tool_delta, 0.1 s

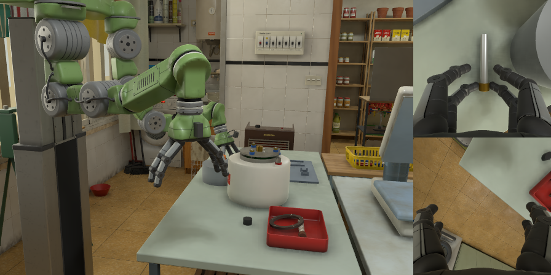R -36 275 830, 0 100 0, 88 0 47, 126, tips 19 -85 140, 18 85 140, -18 85 140, -18 -85 140. L 112 477 1618, 28 93 -26, -69 1 -72, 40, tips 18 28 147, 18 -28 147, -18 -12 143, -18 21 145. Base. Camera 503, 0 21 98, 100 -1 0

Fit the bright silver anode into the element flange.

R500500500t500500500i500500500m500500500r500500501 L513500485500492500500t500500500i500501500m500507497r500493498 B500500500
